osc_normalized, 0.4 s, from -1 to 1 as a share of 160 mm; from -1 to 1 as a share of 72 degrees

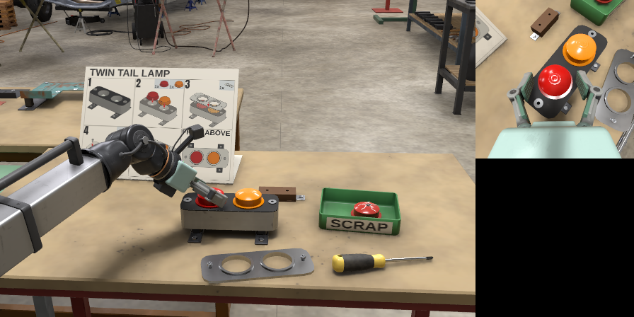R 833 -433 85, 48 -58 -66, -77 -63 0, 76. Camera -182 -587 604, 92 9 -39, 9 -100 -2

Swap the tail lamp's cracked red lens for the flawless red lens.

[-0.070, -0.056, 0.229, 0.000, 0.000, -0.035, -0.99]
